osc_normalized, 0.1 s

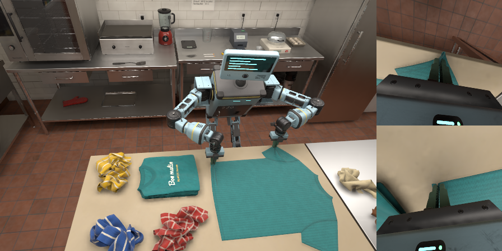R 526 -232 835, 2 0 -100, 0 100 0, 5. L 416 232 834, 2 -1 -100, 1 100 0, 4. Base. Camera 1452 -532 2004, -74 10 -67, 11 99 3

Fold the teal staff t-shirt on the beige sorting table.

[0.005, 0.010, 0.001, 0.010, 0.003, -0.006, 1.00, 0.003, -0.012, 0.000, 0.000, 0.000, 0.000, 0.88, 0.000, 0.000, 0.000]
